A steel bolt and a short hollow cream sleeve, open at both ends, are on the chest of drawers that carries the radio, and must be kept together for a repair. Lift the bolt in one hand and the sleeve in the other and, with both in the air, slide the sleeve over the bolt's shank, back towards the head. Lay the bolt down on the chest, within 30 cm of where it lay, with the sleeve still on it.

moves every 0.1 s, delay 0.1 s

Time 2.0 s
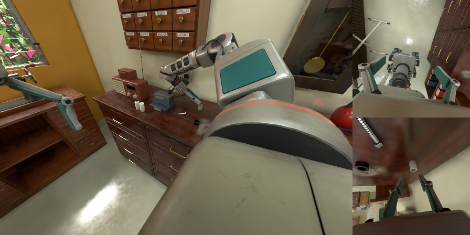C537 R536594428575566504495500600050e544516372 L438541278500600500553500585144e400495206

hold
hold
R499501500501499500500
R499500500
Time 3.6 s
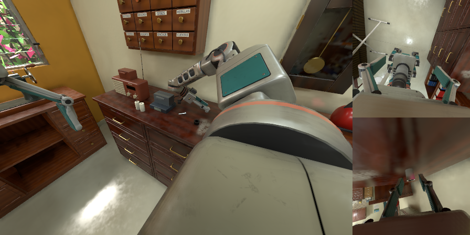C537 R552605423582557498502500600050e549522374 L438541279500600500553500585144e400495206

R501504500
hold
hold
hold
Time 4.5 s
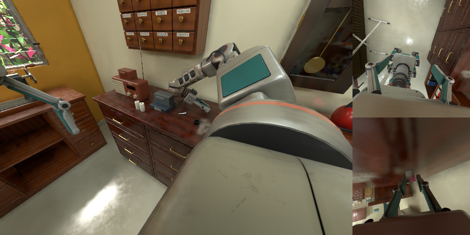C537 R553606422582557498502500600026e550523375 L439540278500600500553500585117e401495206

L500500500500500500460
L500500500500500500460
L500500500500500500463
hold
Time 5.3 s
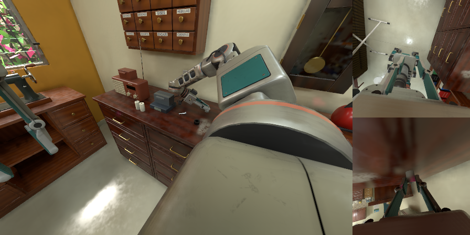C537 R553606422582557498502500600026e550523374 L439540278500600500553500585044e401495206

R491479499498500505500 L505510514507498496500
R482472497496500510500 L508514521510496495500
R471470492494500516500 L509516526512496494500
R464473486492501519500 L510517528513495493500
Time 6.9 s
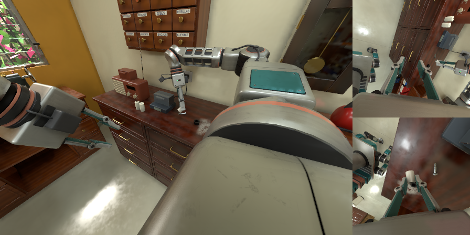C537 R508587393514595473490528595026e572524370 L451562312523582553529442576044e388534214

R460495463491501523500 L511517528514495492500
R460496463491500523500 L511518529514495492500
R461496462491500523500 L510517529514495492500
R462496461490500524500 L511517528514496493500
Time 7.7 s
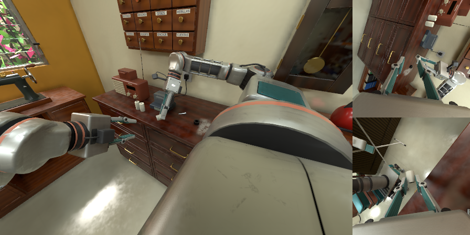C537 R482584368467583455473537589026e582541368 L458574331528557578510418556044e391562217

R470496462492501521500 L509514526513496493500
R476497468493501518500 L508512521511497494500
R484498478495500513500 L505508514508497496500
R492499488 L502504507504498498500
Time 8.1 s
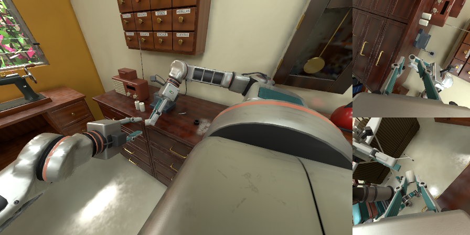C537 R472583356449569449465537586026e586548367 L461578340528543586501411545044e396576218

L501501503
hold
hold
hold
L502503506
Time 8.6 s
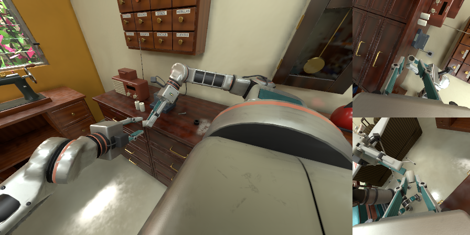C537 R471583354446566448463537585026e587551366 L461579341527541587500410543044e398580219

L505506512501500501500
L507508518
L507509519
L505507516501500500500
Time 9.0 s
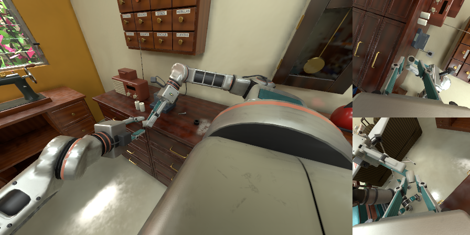C537 R471583354446566448463537585026e587551366 L463581344527541587500409542044e400580221

L503505511
L501503506
hold
hold
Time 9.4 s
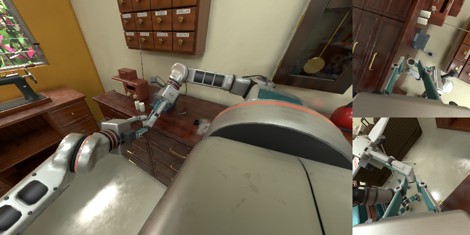C537 R471583354446566448463537585026e587551366 L464582349527540588500409541044e403581223

hold
L500500500500500500460
L500500500500500500460
L500500500500500500460
L500500500500500500463
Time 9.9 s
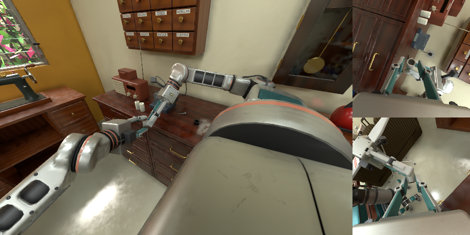C537 R471583354446566448463537585026e587551366 L464583349527540588500409541037e403581223

hold
hold
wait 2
R499500500500500500516
hold
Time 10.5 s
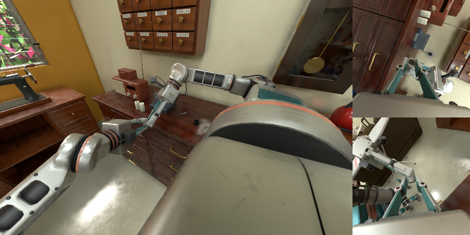C537 R471583354447566447463538585026e587551366 L464583349527540588501409541024e403581223

hold
R500500500
R503497502
R507492507501501500500
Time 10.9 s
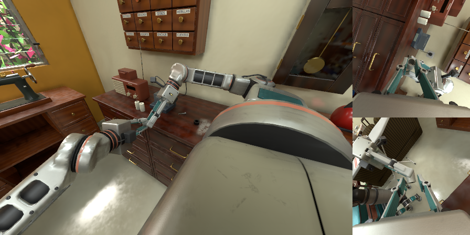C537 R471583354447566447463538585042e586550366 L464583349527540588500409541023e403581223

R516489517503501497500
R527489530506502493500
R535494541510503488500
R539502549512504485500
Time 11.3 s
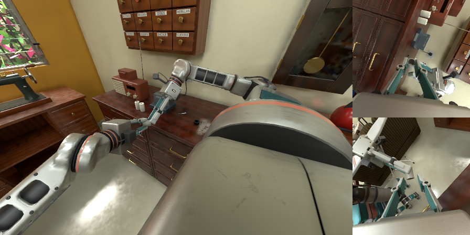C537 R475580358448569450465536586042e588553365 L464583349527540588500409541023e403581223

R541510552514504482500
R542517554514505481500
R542520554515505481500 L499501500501501501500
R541522554515505481500 L498502500502502503500
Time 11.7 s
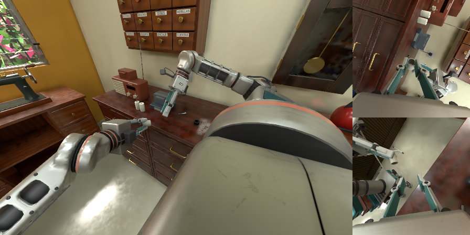C537 R489582375459584463475529593042e588553365 L464583349527540588500409541023e403581223

R541523554515505481500 L497505501503504506500
R541524554515505481500 L495507501504506509500
R541524554516505481500 L494508501506508511500
R541523554516504480500 L494509500506508513500
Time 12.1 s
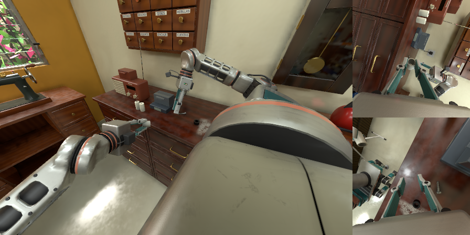C537 R502590393476595480486517597042e588551365 L463584349528539588507408538023e402581222

R538520550514504482500 L494509500506508512500
R532516542512503485500 L495507500505507510500
R523512529509502489500 L496505500503505506500
R513507516
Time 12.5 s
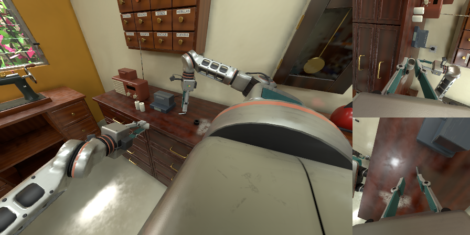C537 R515597409494600495492504600042e587549366 L461587349531537588523408531023e399579220

L498501500501501502500
hold
hold
hold
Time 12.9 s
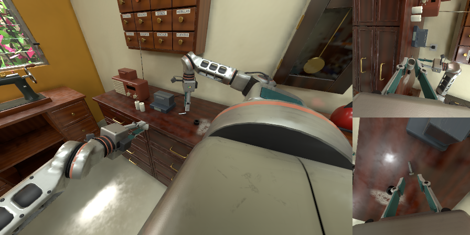C537 R518598413500600500493500600042e586549366 L461587349532536588527408529023e399579220

R500507501500501500500
R500514502
R500521502
R500524502
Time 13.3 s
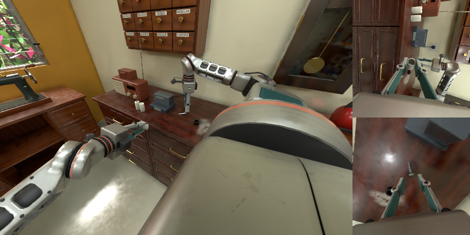C537 R518601414500600500494500600042e586549366 L461587349532536588527408529023e399579220

R500523501
R500518501
R500513500
R500508500
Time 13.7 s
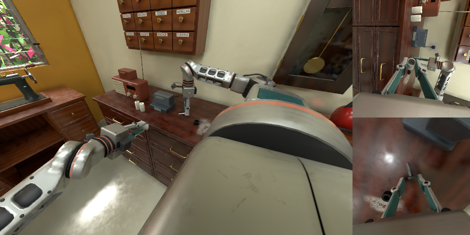C537 R518608414500600500494500600042e587550366 L461587349532536588527408529023e399579220

hold
hold
R500501500500500499500
hold
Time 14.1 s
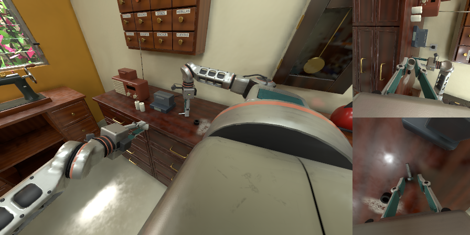C537 R518610414500600500494500600042e587551366 L461587349532536588527408529023e399579220

hold
hold
R500500500500500500460
R500500500500500500460
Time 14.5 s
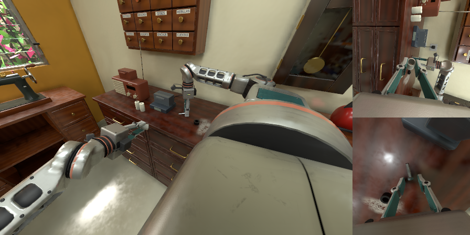C537 R518610414501600500494500600042e587550366 L461587349532536588527408529023e399579220

R500499500500500500460
hold
hold
R500500500
R500496500
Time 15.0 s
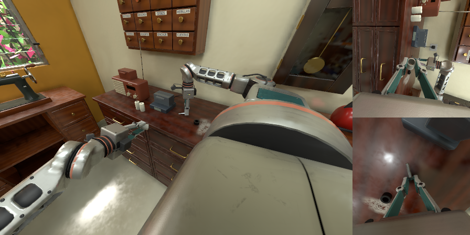C537 R518610414501600500494500600018e587550366 L461587349532536588527408529023e399579220

R499490499500500501500
R495481492498499502500
R490474480496498504500
R483474467493496506500
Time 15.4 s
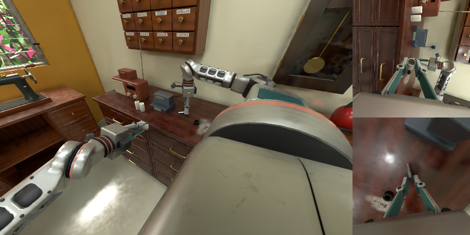C537 R517606412499600499494501600018e587550366 L461587349532536588527408529023e399579220

R477478456491495508500e504501499
R472484449489494509500e504501498
R470489446489494510500e503502498
R469492445488494510500
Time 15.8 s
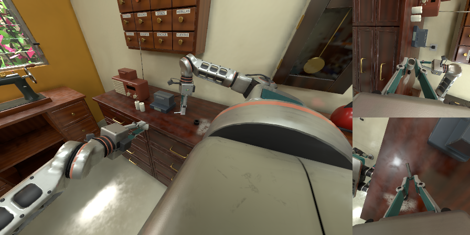C537 R509599398491599490488509599018e588550365 L461587349532536588527408529023e399579220

R469493445488494510500
R468493444488494511500
R467494444489494511500
R466494445489494511500
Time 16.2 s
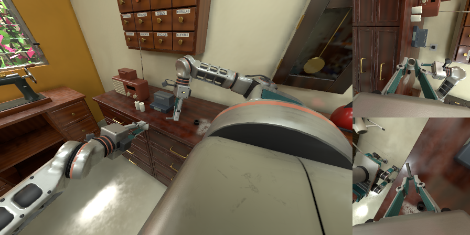C537 R499596380481595476479520596018e588551365 L461587349532536588527408529023e399579220

R465493447488493510500
R466492453489494510500
R470493462491495508500
R479495474493497506500
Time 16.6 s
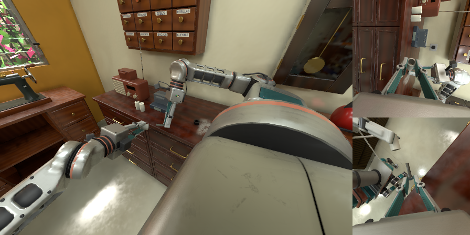C537 R488594363474589464470528591018e586549366 L461587349532536588527408529023e399579220

R488497486496499504500
R494498494
hold
L500500500
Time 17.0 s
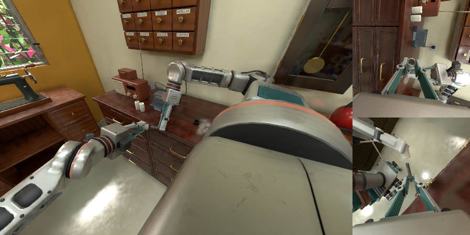C537 R483593358470587459467531589018e585547367 L461587349532536588527408529023e399579220

R500500500
L501500500
L504501501
L507501503
L511503504500499500500
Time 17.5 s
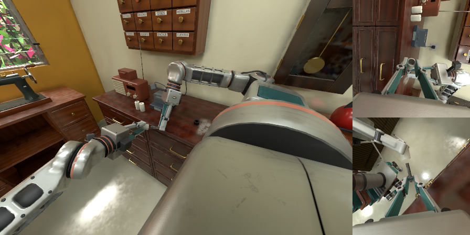C537 R483593358470586459467531589018e585547367 L461587349532536588527408528023e399579220

L513504504
L515505503
L515505504
L514505504
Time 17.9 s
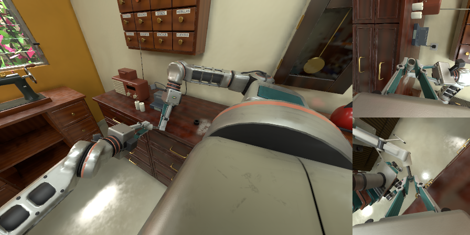C537 R483593358470586459467531589018e585547367 L465589351531536588526408529023e401580222

L515506504
L515506504
L513506503
L509504502
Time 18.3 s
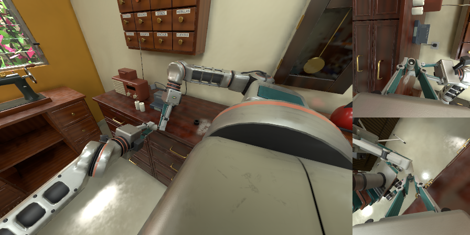C537 R483593358470586459467531589018e585547367 L470591352531536588526408529023e405582224

L505502501
hold
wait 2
L500500500500500500527
hold
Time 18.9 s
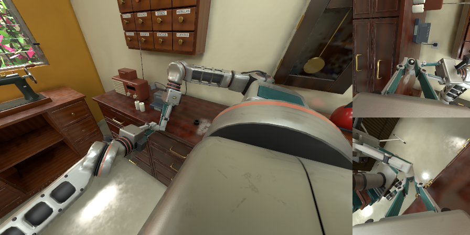C537 R483593358470586459467531589018e585547367 L472592352531536588526408529023e406583225

hold
hold
hold
hold
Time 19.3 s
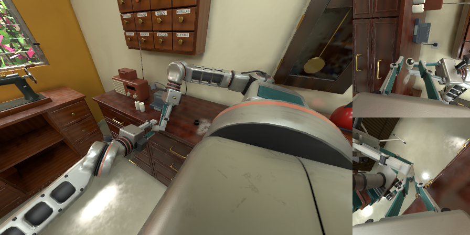C537 R483593358470586459467531589018e585547367 L472592352531536588526408529050e407583225

L499499497
L497497492
R502501505501500499500 L494491485
R507503514504500498500 L491483478
R514506527507501496500 L491473476
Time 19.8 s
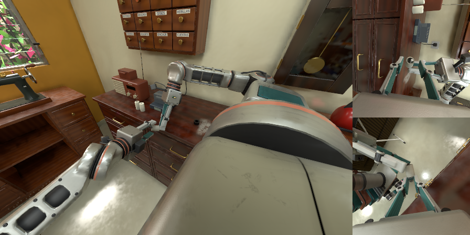C537 R484593359471587460467530590018e585547367 L471590349531536588526408529050e405583224

R522508540511501494500 L491463479
R527509550513502492500 L493461485
R529509555515502491500 L495464490
R530510557516502490500 L497475494
